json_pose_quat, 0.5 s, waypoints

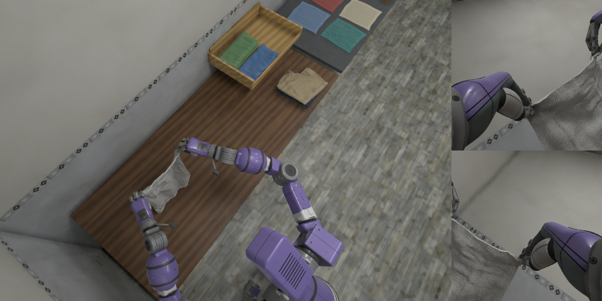R 766 -138 466, 73 30 -61, 57 23 79, 0, tips 15 44 124, 23 49 125, 7 47 125, -12 47 122. L 767 121 444, 73 -30 -61, -57 23 -79, 0, tips 17 -39 125, 23 -51 126, 6 -49 126, -12 -47 122. Base. Camera 312 146 1583, 24 -33 -91, -79 -61 2
{"right": {"position": [0.766, -0.138, 0.466], "rotation": [0.246, 0.501, 0.746, 0.365], "gripper": 0.000, "thumb": [0.015, 0.044, 0.124], "index": [0.023, 0.049, 0.125], "middle": [0.007, 0.047, 0.125], "ring": [-0.012, 0.047, 0.122]}, "left": {"position": [0.767, 0.121, 0.444], "rotation": [0.245, -0.502, 0.744, -0.366], "gripper": 0.000, "thumb": [0.017, -0.039, 0.125], "index": [0.023, -0.051, 0.126], "middle": [0.006, -0.049, 0.126], "ring": [-0.012, -0.047, 0.122]}, "base": [0.000, 0.000, 0.000]}

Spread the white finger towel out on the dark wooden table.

{"right": {"position": [0.737, -0.138, 0.439], "rotation": [0.231, 0.509, 0.755, 0.343], "thumb": [0.019, 0.072, 0.109], "index": [0.018, 0.029, 0.115], "middle": [0.005, 0.039, 0.120]}, "left": {"position": [0.742, 0.121, 0.418], "rotation": [0.233, -0.509, 0.754, -0.343], "thumb": [0.019, -0.072, 0.109], "index": [0.019, -0.030, 0.117], "middle": [0.005, -0.040, 0.121]}}
